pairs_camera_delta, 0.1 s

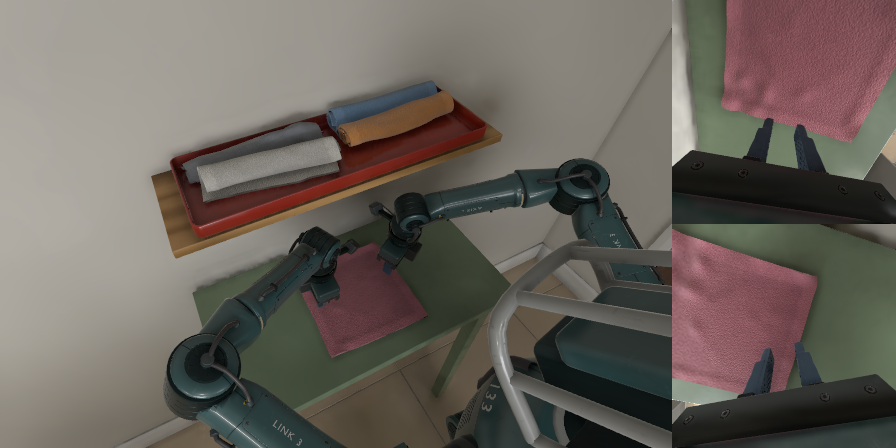R 134 95 939, -7 57 82, 59 -64 49, 30. L -41 161 886, -6 57 82, 42 76 -50, 30. Base. Camera 836, -1 -67 -75

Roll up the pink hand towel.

R: position x=+3 y=+8 z=-6 rotation rx=-0.6 ry=-4.9 rz=-7.0 | L: position x=+5 y=+7 z=-5 rotation rx=-0.8 ry=+0.4 rz=-0.4
